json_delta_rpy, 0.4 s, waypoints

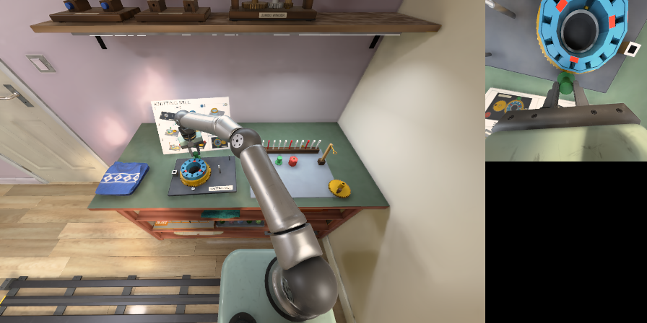R 612 409 77, 0 0 -100, -40 92 0, 26. Base. Head 0 50. Camera 9 150 726, 64 0 -77, 0 -100 0

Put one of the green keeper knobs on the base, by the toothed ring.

{"arm": {"position": {"x": 0.1, "y": -0.3, "z": -6.2}, "rotation": {"roll": 0.1, "pitch": 0.0, "yaw": 0.0}, "grip": 0.21}}
